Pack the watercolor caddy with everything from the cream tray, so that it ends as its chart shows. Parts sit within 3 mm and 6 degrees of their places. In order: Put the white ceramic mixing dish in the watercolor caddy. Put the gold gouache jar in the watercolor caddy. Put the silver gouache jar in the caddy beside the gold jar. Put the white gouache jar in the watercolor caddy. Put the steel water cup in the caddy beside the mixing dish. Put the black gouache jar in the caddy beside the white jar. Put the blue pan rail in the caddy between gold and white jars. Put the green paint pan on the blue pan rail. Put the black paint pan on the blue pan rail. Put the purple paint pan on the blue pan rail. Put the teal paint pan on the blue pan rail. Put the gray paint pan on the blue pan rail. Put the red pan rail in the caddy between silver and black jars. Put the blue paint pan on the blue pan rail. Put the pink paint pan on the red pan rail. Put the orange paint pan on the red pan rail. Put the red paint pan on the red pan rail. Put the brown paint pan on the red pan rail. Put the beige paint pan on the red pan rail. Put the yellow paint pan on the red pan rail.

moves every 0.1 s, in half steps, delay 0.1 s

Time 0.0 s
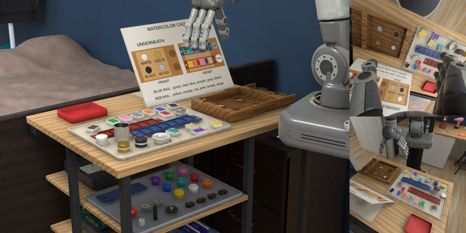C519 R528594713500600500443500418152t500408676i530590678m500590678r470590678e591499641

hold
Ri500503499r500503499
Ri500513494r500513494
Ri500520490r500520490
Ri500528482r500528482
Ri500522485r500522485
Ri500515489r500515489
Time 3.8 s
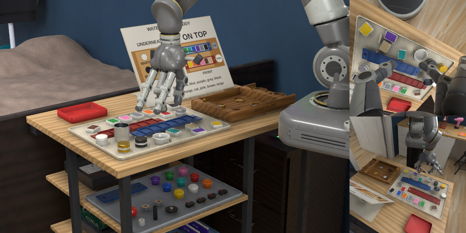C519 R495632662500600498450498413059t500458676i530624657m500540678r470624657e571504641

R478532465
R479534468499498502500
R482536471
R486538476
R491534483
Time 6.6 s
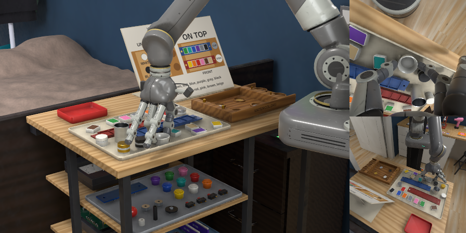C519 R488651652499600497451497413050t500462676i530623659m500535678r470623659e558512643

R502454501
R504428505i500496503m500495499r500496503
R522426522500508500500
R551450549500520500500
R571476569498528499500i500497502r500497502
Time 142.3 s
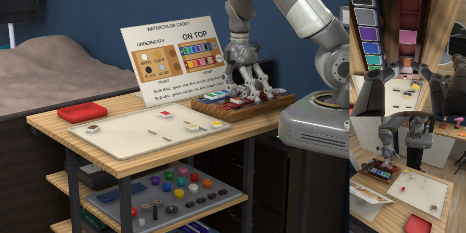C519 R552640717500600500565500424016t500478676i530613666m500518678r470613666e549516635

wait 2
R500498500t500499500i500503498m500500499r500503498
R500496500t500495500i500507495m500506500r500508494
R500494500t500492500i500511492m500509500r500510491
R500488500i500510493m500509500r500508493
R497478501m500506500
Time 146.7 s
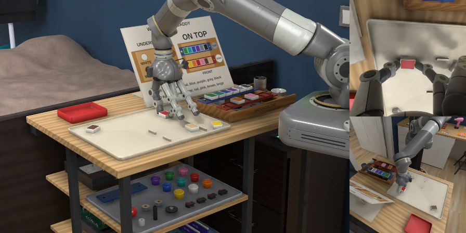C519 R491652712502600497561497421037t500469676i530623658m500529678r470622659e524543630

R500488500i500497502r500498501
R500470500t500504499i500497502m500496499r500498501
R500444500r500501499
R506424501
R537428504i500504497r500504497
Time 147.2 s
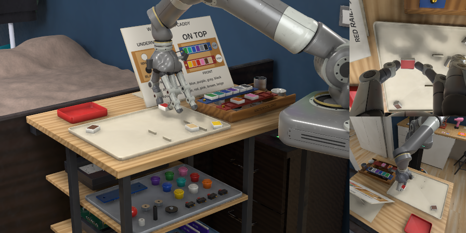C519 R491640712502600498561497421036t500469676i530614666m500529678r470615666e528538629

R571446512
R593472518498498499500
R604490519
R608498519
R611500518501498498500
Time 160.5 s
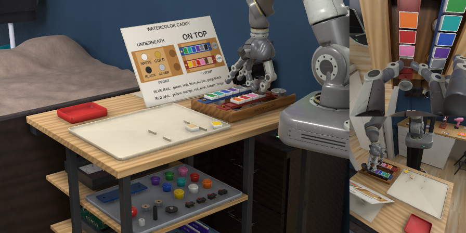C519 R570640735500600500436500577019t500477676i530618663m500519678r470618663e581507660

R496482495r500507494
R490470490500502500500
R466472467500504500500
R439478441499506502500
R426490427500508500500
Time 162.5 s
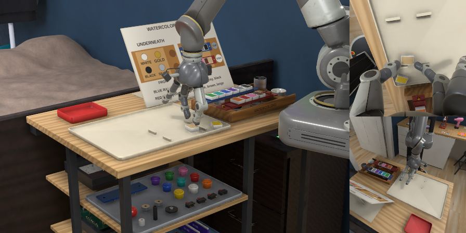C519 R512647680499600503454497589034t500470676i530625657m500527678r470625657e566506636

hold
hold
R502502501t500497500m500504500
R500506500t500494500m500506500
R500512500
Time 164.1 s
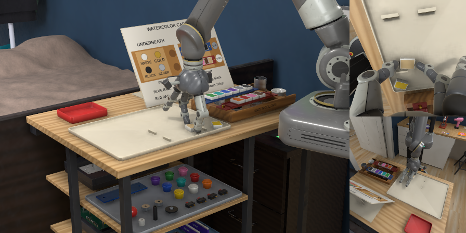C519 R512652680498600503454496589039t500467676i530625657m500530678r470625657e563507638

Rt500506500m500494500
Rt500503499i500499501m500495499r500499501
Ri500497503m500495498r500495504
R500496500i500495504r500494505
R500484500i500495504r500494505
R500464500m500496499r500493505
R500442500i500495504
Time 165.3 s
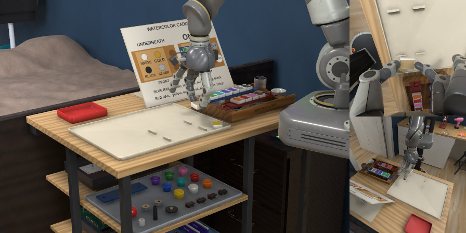C519 R519634686498600503452496588036t500469676i530613666m500528678r470614665e577501635

R580498574500492500500
R580498574501492498500
R580500574501492498500
R579500576500494500500
R582498575500494500500
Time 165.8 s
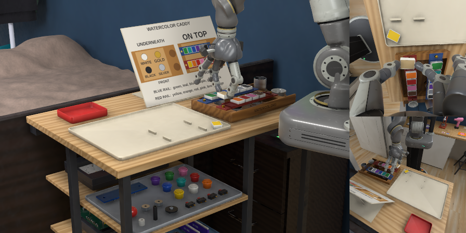C519 R543633708498600502445497583036t500469676i530613666m500528678r470614666e584500643

R582498575501492498500
R580498574501492498500
R580500574503492499500
R580502574503492499500e498514540
R572508568500494500500e494518543
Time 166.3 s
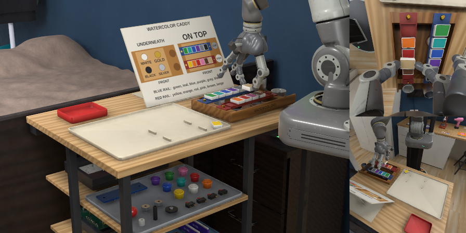C519 R564633727498600503439497579036t500469676i530613666m500528678r470614666e586502651

R557520555500496500500
R540528536
R517526514503498499500
R503518504
hold
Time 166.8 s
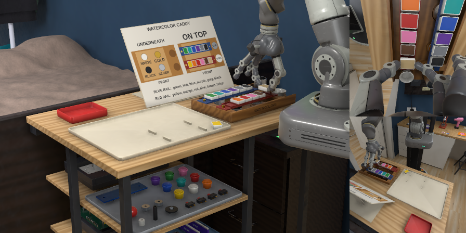C519 R577639739498600502436497576036t500469676i530613666m500528678r470614666e584507662

R500502500
hold
hold
R501502498
R501506498
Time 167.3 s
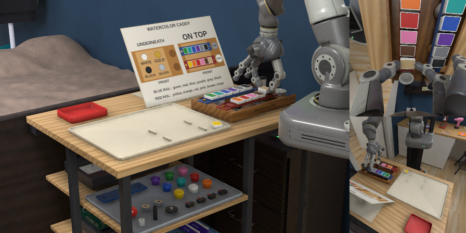C519 R577639740498600503436496577036t500469676i530613666m500528678r470614666e584507662

R500510500
R500510500
R500510500
R500510500
hold
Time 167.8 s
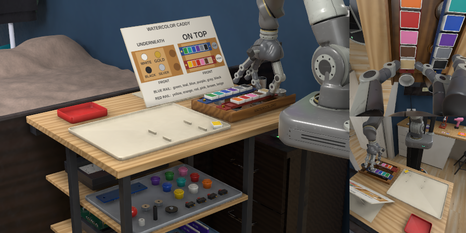C519 R577642739498600503436496577036t500469676i530613666m500528678r470614666e583508663

hold
hold
Rt500501500m500498500
R500498500t500501500m500499500
R501496498t500498500m500501500
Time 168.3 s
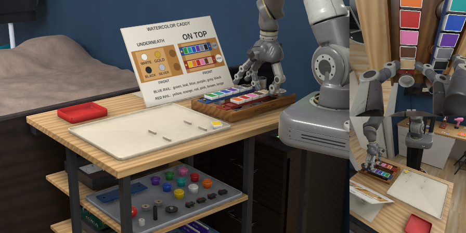C519 R577643740498600503436496577037t500469676i530613666m500529678r470614666e583508663

R500494500t500497500m500503500
R500480500498498499500t500496500
R496466495498492499500t500498500i500503498m500503500r500502498
R482462479500472500500i500507495r500506495
R468466459500448500500i500509494r500508493
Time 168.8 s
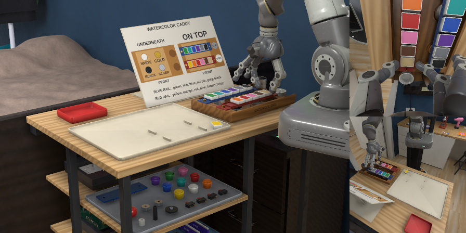C519 R577637738498600503432497573043t500465676i530614665m500532679r470614665e586505659

R461478451498436499500i500508494r500508494
R459492450498434499500i500505496r500506496
R458500452498432499500
R458500452500432500500i500501499r500501499
R459498450500434500500i500501499
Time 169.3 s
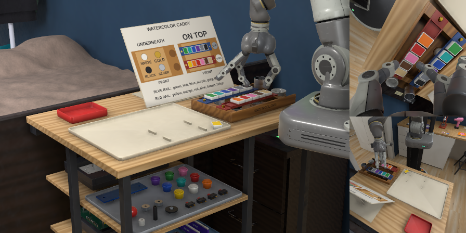C519 R566633725498600501402497519044t500465676i530624658m500533679r470624658e590501650

R459498450498434499500r500502498
R459500450499434497500
R459502450501434498500r500504496
R458500449500434500500
R458498449498434499500
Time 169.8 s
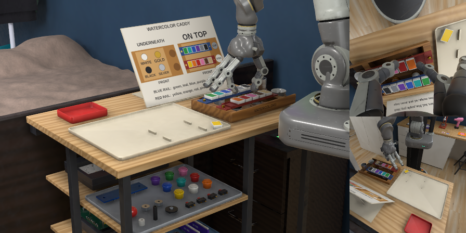C519 R554633711499600500411499455044t500465676i530624657m500533679r470622659e591500645

R459500450498434499500
R458500452500434500500
R459500450500434500500
R459500450500434500500
R459502450500434500500
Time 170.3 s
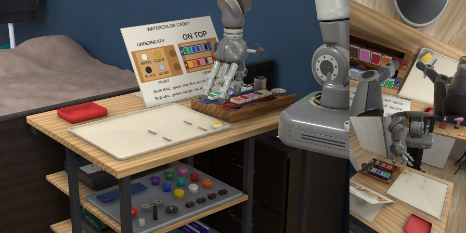C519 R543633697500600500456500410044t500465676i530624657m500533679r470622659e591499641

R459506450500434500500
R463520452500438500500
R466534458500444500500
R480542475499466502500
R493540492
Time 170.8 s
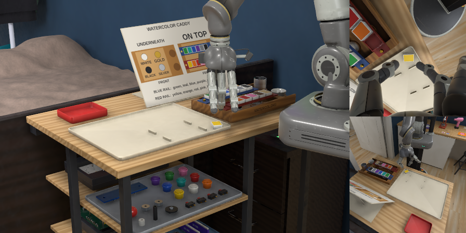C519 R532639685501600500513500401044t500465676i530624657m500533679r470622659e586500642

R500524500
hold
hold
R502500501t500505500m500495500r500503498
R502504501t500506500m500494500
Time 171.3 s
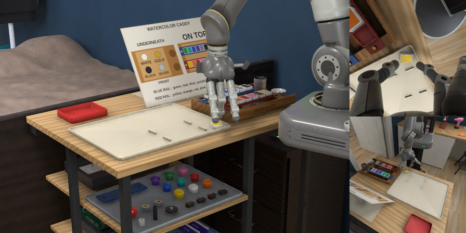C519 R532643684500600500514500401044t500465676i530624657m500533679r470622659e585501644

R500508500
R500510500t500506500m500494500
R500512500t500503499m500497499
R500514500t500504499i500496503m500495499r500496504
R500516500t500502499i500500499m500497499r500500501
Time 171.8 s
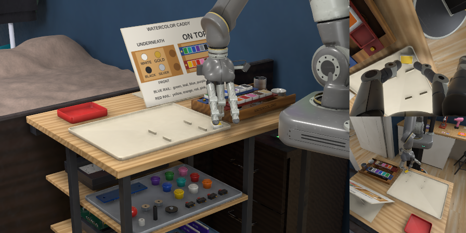C519 R532645684500600500514500401029t500472676i530624657m500525678r470624657e583501645

R500516500t500503499i500497503m500496499r500496503
R500514500t500501500i500502498m500499500r500501499
R500510500t500502500i500497503m500498500r500499500
R500506500t500500501i500501499r500505495
R500504500t500501500i500501499m500497500r500502498
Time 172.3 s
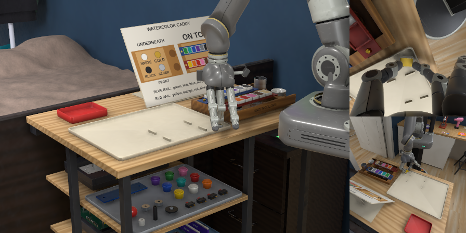C519 R532649684500600500514500401023t500475675i530619662m500521678r470619662e581503647

Rt500500501i500505496m500502501
R500502500i500505496
Rr500503497
Rm500501500
Rt500505500m500495500r500507494
Rt500506500r500508493
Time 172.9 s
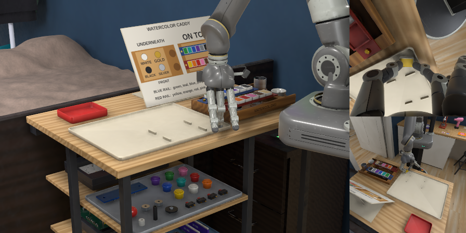C519 R532650684500600500514500401023t500475676i530623659m500522678r470617664e581503648

Rm500494500
Rt500506500m500494500
Rt500501500m500494500
Rt500504498i500501499m500495498r500502498
R500500500i500498501r500500499
R500492500t500504498i500497502r500499501
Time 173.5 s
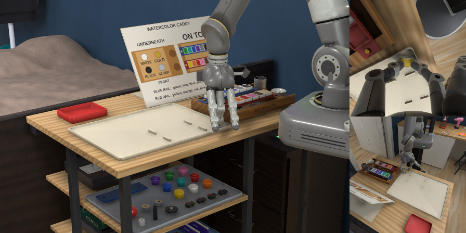C519 R532650684500600500514500401016t500479676i530622660m500518679r470620661e581503647

R500476500i500498502r500499501
R501452503500502500500
R502434505500508500500i500502498
R505444512500532500500
R509464521500556500500
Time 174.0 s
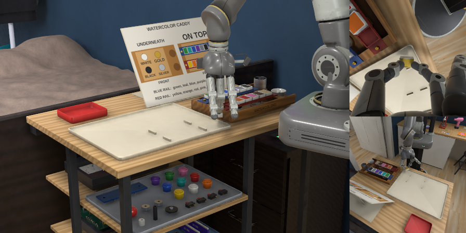C519 R533637685499600500503500400016t500479676i530616665m500519679r470619662e588499641

R510480526498566499500
R510488526498568499500
R511492525501568498500
R510492526501566498500
R512494527500566500500
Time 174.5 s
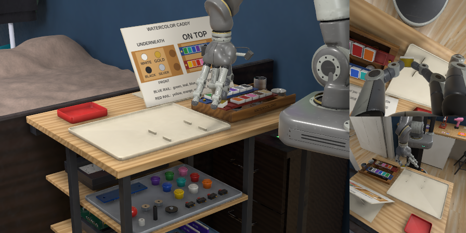C519 R536633693500600500441500419016t500479676i530613667m500519679r470619662e589499641

R513496526500566500500
R511496525500566500500
R509496525500566500500
R510496526500566500500
R512496527500566500500
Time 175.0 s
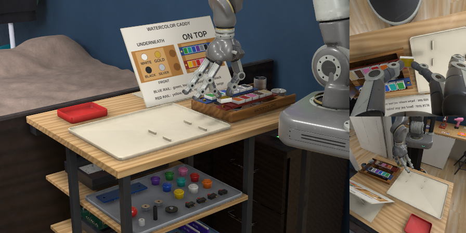C519 R539632700500600500404500471016t500479676i530613667m500519679r470619662e588500642

R511496525500566500500
R511496525501566498500
R511498525501568498500
R511500525500566500500
R510502526500566500500e484504505
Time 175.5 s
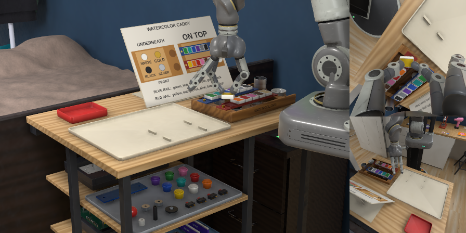C519 R542632707500600500406500535016t500479676i530613667m500519679r470619662e586500644

R510506526502566501500
R509512521502558501500
R508514518500548500500
R505518512500530500500
R502520505500512500500
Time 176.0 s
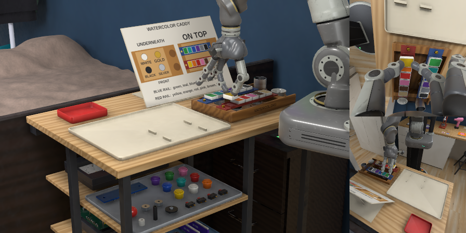C519 R544635713500600500435500576016t500479676i530613667m500519679r470619662e581502646

R502512501
R500504500502500501500
hold
R501500498500500500500
hold
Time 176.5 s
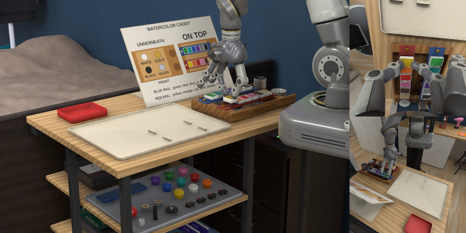C519 R544637713500600500436500577016t500479676i530613667m500519679r470619662e580503647

R500504500
R500506500
R500508500
R500510500
R500510500
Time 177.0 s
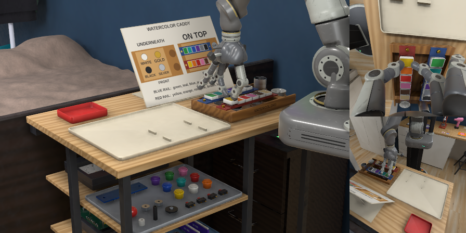C519 R544638713500600500436500577016t500479676i530613667m500519679r470619662e580503648

R500510500
hold
hold
hold
Rt500501499i500503497m500497498
R500498500t500492500m500507499r500502498
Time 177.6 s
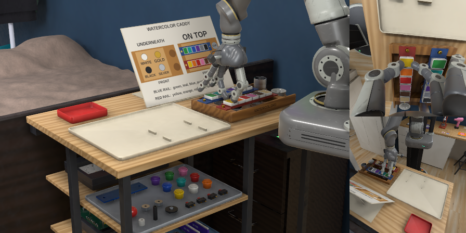C519 R544640713500600500436500577016t500479676i530613667m500519679r470619662e579504649

R500496500t500483500i500513489m500518500r500505496
R500494500t500479500m500521500
R500486500m500516500
R500474500r500505496
R504450505
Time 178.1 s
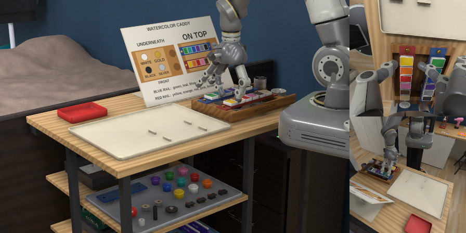C519 R544636713500600500436500577056t500459676i530623659m500539678r470622659e581503647

R510428510
R523418529
R538420547
R543432554
R541448550
